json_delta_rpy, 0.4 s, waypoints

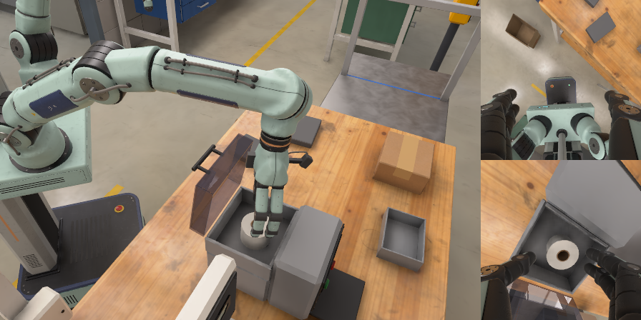R 586 -668 193, -14 -13 -98, -26 -95 16, 89, tips 0 -57 176, 15 55 178, -15 55 178. L 449 -22 466, 0 0 -100, 0 -100 0, 152, tips 0 92 177, 15 -91 178, -15 -91 178. Camera 375 -1102 805, 25 68 -69, 95 -31 3

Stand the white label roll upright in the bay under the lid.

{"right": {"position": {"x": 48.6, "y": 32.6, "z": 65.7}, "rotation": {"roll": -6.6, "pitch": -7.4, "yaw": 0.5}, "thumb": {"thumb_x": 0.0, "thumb_y": -0.5, "thumb_z": 0.0}, "index": {"index_x": 0.0, "index_y": 0.4, "index_z": 0.0}, "middle": {"middle_x": 0.0, "middle_y": 0.1, "middle_z": 0.0}}, "left": {"position": {"x": 0.5, "y": 0.1, "z": -0.2}}}
